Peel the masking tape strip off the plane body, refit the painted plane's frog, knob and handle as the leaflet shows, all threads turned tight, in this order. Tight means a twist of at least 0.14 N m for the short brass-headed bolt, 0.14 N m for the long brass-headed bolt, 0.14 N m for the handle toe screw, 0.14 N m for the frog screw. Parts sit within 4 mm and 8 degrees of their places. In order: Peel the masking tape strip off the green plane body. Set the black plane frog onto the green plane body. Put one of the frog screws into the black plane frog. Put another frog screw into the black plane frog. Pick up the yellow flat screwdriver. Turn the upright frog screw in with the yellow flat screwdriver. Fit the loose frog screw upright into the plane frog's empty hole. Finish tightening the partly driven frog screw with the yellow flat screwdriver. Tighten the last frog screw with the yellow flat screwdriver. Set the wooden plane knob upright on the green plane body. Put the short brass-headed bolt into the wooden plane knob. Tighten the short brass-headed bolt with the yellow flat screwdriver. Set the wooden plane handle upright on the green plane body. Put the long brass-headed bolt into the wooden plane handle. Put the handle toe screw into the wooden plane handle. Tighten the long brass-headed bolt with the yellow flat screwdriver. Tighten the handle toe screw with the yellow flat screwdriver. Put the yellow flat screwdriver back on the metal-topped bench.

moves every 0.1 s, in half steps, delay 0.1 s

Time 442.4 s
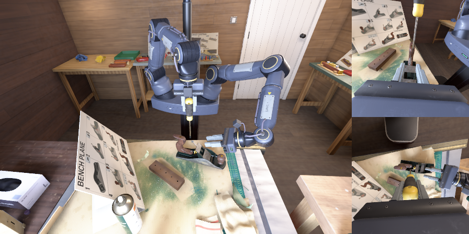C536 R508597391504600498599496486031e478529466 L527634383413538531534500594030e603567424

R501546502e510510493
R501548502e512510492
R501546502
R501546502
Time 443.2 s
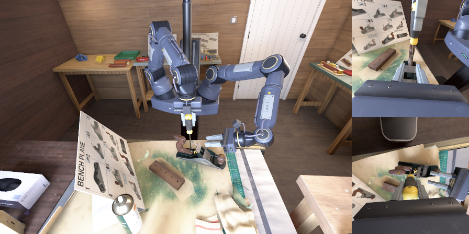C536 R508617391505600498599495485031e479532462 L527634383413538531534500594030e603567424

R499498502498500499500
hold
hold
hold
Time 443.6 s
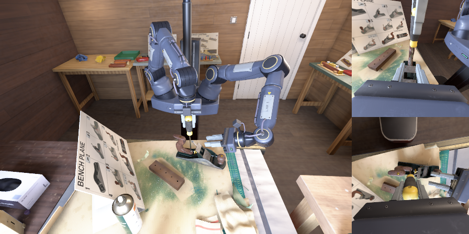C536 R508618391505600498599494485031e479532462 L527634383413538531534500594030e603567424

R499500502
R499502502
R499498502
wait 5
R499500504
R499500504500502500500
hold
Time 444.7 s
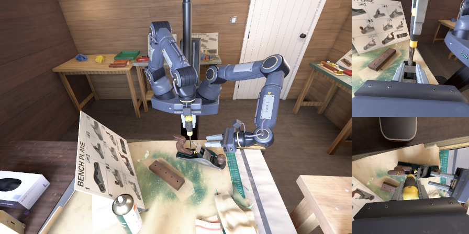C536 R508618391505600497599494485031e479532462 L527634383413538531534500594030e603567424

hold
R499500504504546499500
R499500504505592496500
R499500504506614498500e538506508
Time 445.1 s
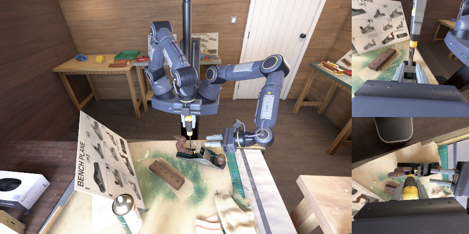C536 R508618391505600497593494465031e480532463 L527634383413538531534500594030e603567424

R499502504508618498500
R499502502508616498500
R497502503507616496500e539514505
R497502505507618496500
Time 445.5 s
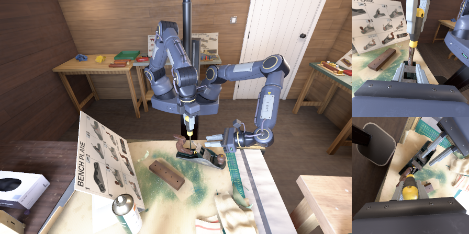C536 R508618391505600497537495407031e487533465 L527634383413538531534500594030e603567424

R499502504506618498500
R499502504508618498500
R499502504508616498500e538520501
R499502504507618496500
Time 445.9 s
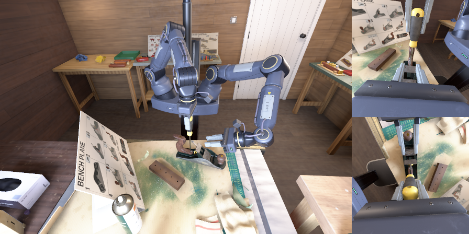C536 R508618391504600497456499410031e494535467 L527634383413538531534500594030e603567424

R499502504508618498500
R499502502508618498500e535524500
R499502502508618498500
R499502504506614498500
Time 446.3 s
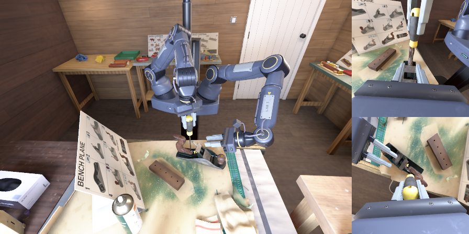C536 R508618391504600498404504473031e502539468 L527634383413538531534500594030e603567424

R497502505506616498500e531526499
R497502505508616498500
R497502505508616498500
R499502504508616498500e526528496
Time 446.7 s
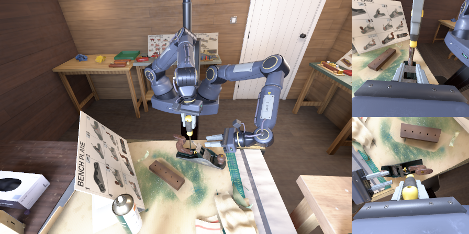C536 R508618391505600498415505553031e508543470 L527634383413538531534500594030e603567424

R499502504508614498500
R499502504508616498500e525530495
R497502505507616496500
R497502505507614496500
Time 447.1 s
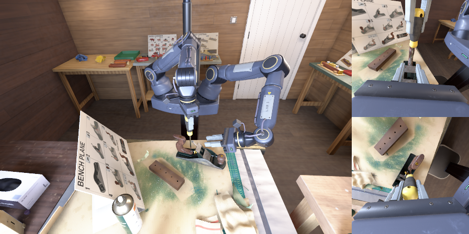C536 R508618391505600498482502598031e513548470 L527634383413538531534500594030e603567424

R499502504508616498500e520528496
R499502504508616498500
R499502502506608498500
R497502503504570499500e511520495
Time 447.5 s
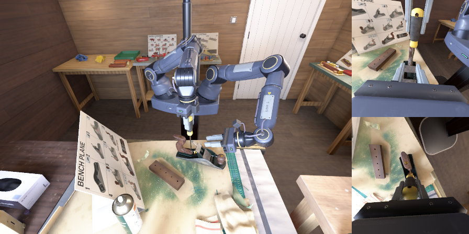C536 R509618391506600498559498580031e517552470 L527634383413538531534500594030e603567424

hold
hold
hold
R499498504501502502500
R499494504
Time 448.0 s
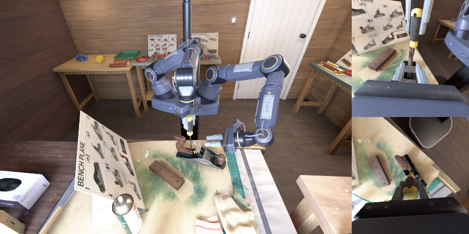C536 R509618391506600498575497566031e518554470 L527634383413538531534500594030e603567424

R499492504
R499492502500492500500
R499494502498454501500
R499496502496412501500
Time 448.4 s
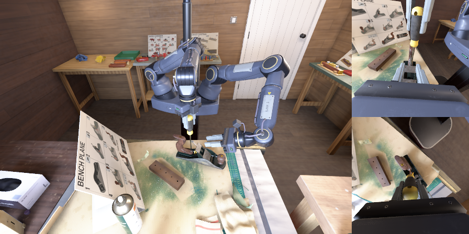C536 R509617392505600498575497566031e518554470 L527634383413538531534500594030e603567424

R499498502494390502500e482480497
R499498502494384502500
R499498502494382502500e482482495
R497498503494384502500
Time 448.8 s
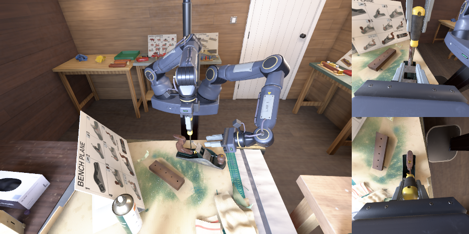C536 R509617392505600499514500599031e515550470 L527634383413538531534500594030e603567424

R497498503494384502500
R499498502494386502500e478482496
R499496502494382502500
R499498504494384502500
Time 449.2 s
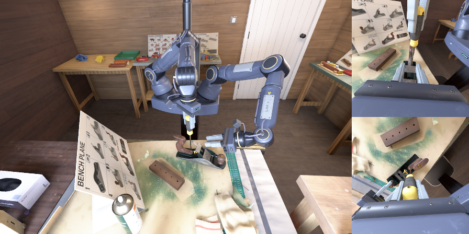C536 R509617391505600499437504577031e510545470 L527634383413538531534500594030e603567424

R499496502494382502500e475482495
R497498503494384502500
R499498502495384504500
R499498502494384502500e471484494
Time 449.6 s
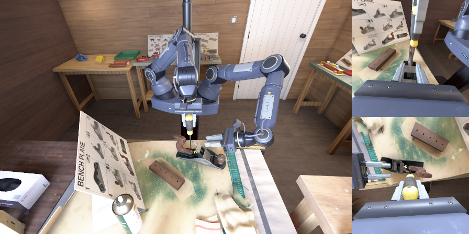C536 R509617391504600499400504505031e505541469 L527634383413538531534500594030e603567424

R499498502494384502500
R497498503494384502500
R499498502494386502500e469486493
R499498502494384502500
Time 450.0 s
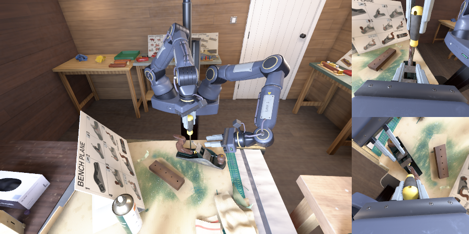C536 R509617391504600498429502429031e498537468 L527634383413538531534500594030e603567424

R499498502492384502500
R499498502492382502500e466488491
R499498502494384502500
R499498504494386502500e469494488
